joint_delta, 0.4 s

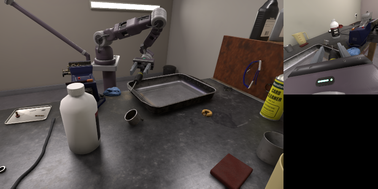R joints -64 66 42 146 -66 113 34, 334 195 999, 95 -28 -12, -28 -96 0, 54. Camera 1059 171 1256, -89 6 -46, 5 100 3

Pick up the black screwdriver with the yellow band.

R500554484476484513528500
